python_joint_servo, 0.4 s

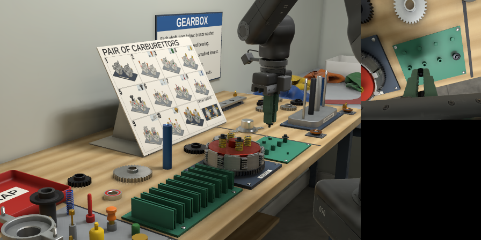R joints 68 37 98 0 45 -16, 167 -432 87, 0 -1 -100, -78 -62 1, 9. Torso joints 499. Base. Camera 544 720 394, -12 -96 -26, -99 12 1
arm.servo_j([1.178, 0.639, 1.709, -0.007, 0.788, -0.271])
arm.gripper.move(0.009)
torso.move(0.499)
base.move(0.000, 0.000, 0.000)

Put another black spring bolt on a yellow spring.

arm.servo_j([1.074, 0.586, 1.745, 0.000, 0.810, -0.991])
arm.gripper.move(0.000)
